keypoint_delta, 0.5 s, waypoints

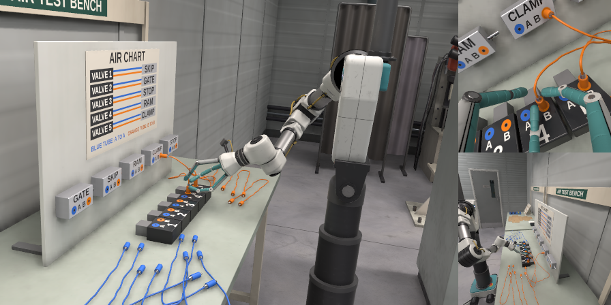R -100 519 1477, -81 54 21, 58 72 39, 26, tips 0 -20 199, 17 10 199, -16 9 199. Base. Camera 607, 2 26 97, 100 -7 0

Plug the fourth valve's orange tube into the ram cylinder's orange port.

R508489500499498498504504501t500500500i501500500m499500500 B500500500
